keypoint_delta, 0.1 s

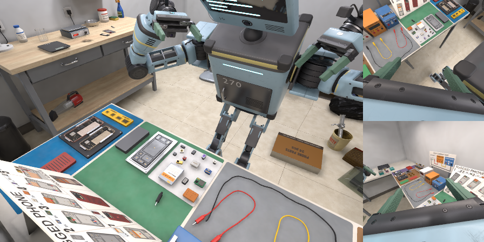R -1 186 629, 34 21 -92, -92 -14 -37, 110. L 392 263 562, -62 77 -15, -10 11 99, 110. Base. Camera 1452, 0 64 77, 100 0 0

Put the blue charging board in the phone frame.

R498501499500499500500500500 L498500499501500501501501501 B466516500
